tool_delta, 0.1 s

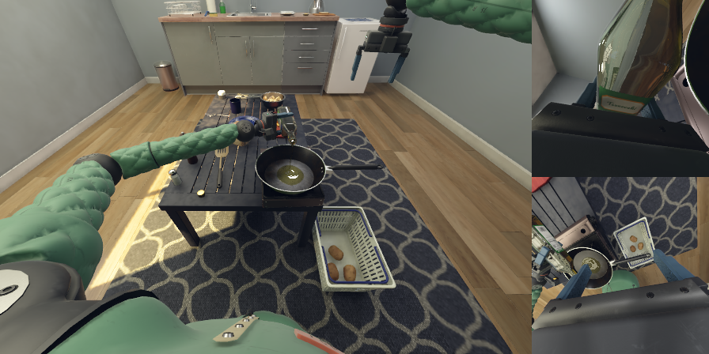R 353 200 662, 0 100 0, 98 0 -21, 110. L 102 403 733, 92 3 38, 0 100 -8, 62. Camera 655, 0 71 70, 100 1 0

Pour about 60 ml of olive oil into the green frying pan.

R500500500500500500500 L500499500500500500490
